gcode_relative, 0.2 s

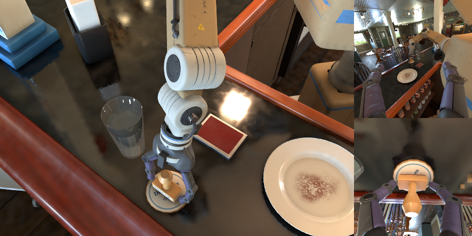R 372 -623 27, 19 -19 -96, 71 71 0, 72, tips 0 -45 146, 0 43 146. L 283 113 387, 2 -100 -7, -99 -1 -11, 126, tips 0 75 146, 0 -74 147. Camera 663 -607 696, -57 3 -82, 12 99 -4

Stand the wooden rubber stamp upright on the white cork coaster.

T1 G91 G1 X-0.6 Y-0.3 Z1.9 A0.0 B0.0 C0.0 S84.3
T1 M100 (thumb) 0.0 -9.3 0.0
T1 M100 (index) 0.0 8.8 0.1
